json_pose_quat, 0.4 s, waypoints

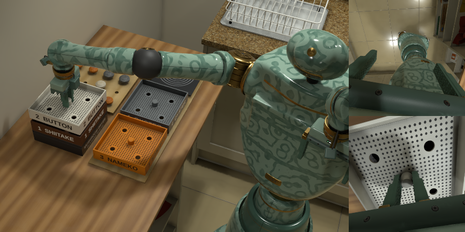R 403 -678 142, 0 -1 -100, -95 -30 0, 21. L 309 162 377, 0 0 -100, 0 -100 0, 110. Base. Camera 1183 330 1327, -57 -41 -71, -62 78 5
{"right": {"position": [0.403, -0.678, 0.142], "rotation": [0.001, 0.806, -0.592, 0.003], "gripper": 0.021}, "left": {"position": [0.309, 0.162, 0.377], "rotation": [0.001, 1.000, 0.001, -0.001], "gripper": 0.110}, "base": [0.000, 0.000, 0.000]}

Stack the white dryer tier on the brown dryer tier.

{"right": {"position": [0.405, -0.677, 0.135], "rotation": [-0.002, 0.808, -0.589, 0.000], "gripper": 0.013}, "base": [0.000, 0.000, 0.001]}
